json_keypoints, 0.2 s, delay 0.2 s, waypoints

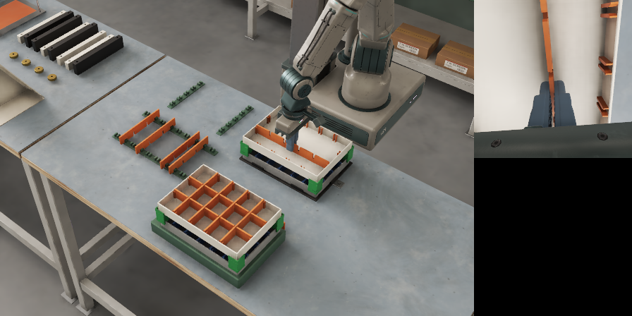R 19 -348 86, 0 0 -100, -2 -100 0, 3. Base. Camera 723 -1505 1345, -44 57 -70, 79 61 0
{"arm": {"points": [19.1, -348.0, 206.0, 18.9, -336.7, 85.9, 18.5, -359.8, 86.0]}, "base": [0.0, 0.0, 0.000]}

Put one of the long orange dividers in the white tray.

{"arm": {"points": [19.2, -347.6, 205.7, 18.6, -327.4, 85.7, 17.9, -367.5, 85.7]}}
